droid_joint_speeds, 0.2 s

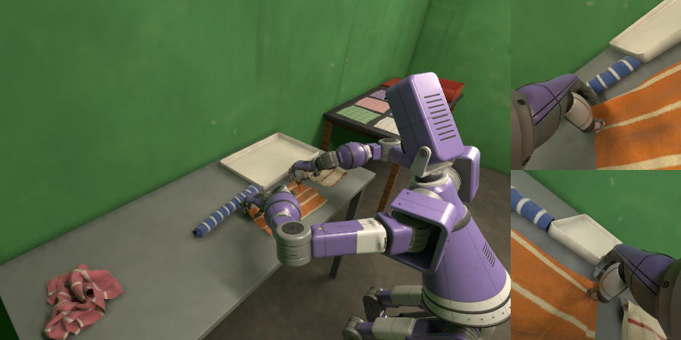R joints 101 40 -83 103 28 -68 72, 620 -111 863, 20 0 -98, 98 1 20, 26, tips 15 26 124, 21 67 125, 4 67 125, -13 68 121. L joints 113 52 -100 105 32 -55 77, 616 199 863, 21 0 -98, -98 -1 -21, 26, tips 15 -26 124, 21 -68 125, 4 -68 125, -13 -68 121. Torso joints 373. Base. Camera 18 922 1702, 53 -64 -56, -75 -66 5

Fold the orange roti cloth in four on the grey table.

[0.04, 0.01, 0.03, 0.03, 0.05, -0.04, -0.03, 0.68, 0.000, -0.012, 0.000, 0.000, 0.011, 0.000, 0.000, 0.005, 0.000, 0.000, 0.007, 0.000, 0.09, 0.01, 0.01, -0.01, 0.20, 0.01, -0.16, 0.69, 0.000, 0.008, 0.000, 0.001, -0.011, 0.002, 0.000, -0.012, 0.001, 0.000, -0.005, 0.000, 0.000, 0.000, 0.000, 0.00]
